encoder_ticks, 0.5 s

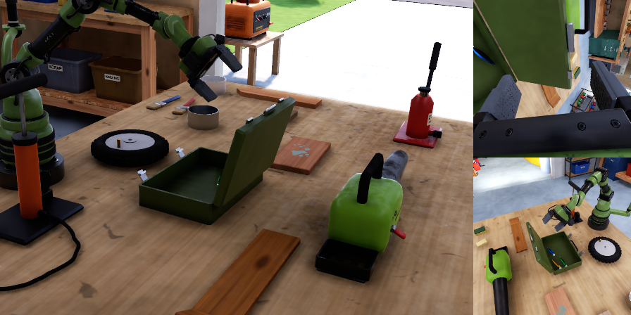R joints 21 38 76 137 -30 -19, 442 -239 299, 54 -58 -61, 42 -45 79, 93. Camera -26 -1549 678, 34 86 -38, 94 -35 4
2292,2475,2911,3612,1704,1832,93

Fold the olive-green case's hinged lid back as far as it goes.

done
